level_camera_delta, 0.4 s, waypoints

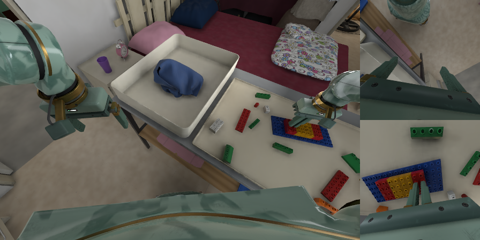R 466 464 257, 0 100 -1, -97 0 26, 7. L -213 317 170, 0 100 0, -100 0 -8, 110. Base. Camera 511, 0 86 51, 100 0 0

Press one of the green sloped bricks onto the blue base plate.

R500496500500500500501 L500499499500500500500 B500500500
